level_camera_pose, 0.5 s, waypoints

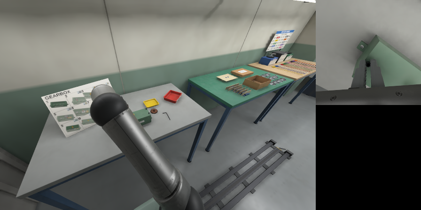R -292 555 537, 0 100 0, 39 0 92, 8. Base. Camera 651, 0 62 78, 100 0 0
R427639384500600500539500592008 B500500500

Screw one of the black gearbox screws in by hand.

R427639384500600500554500584023
